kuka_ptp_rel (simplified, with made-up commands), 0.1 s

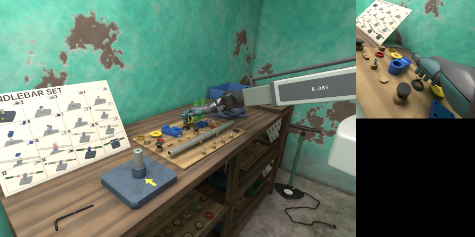R joints -5 71 109 66 -43 -68, 701 205 36, 11 42 -90, 76 54 35, 0, tips 64 96 79, 23 73 107, 4 76 113, -12 71 108, -30 64 93. Torso joints 687. Base. Camera -53 769 433, 78 -51 -36, -55 -84 2

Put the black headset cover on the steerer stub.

PTP_REL {A1 -0.01, A2 -0.05, A3 0.4, A4 0.05, A5 0.03, A6 -0.06}
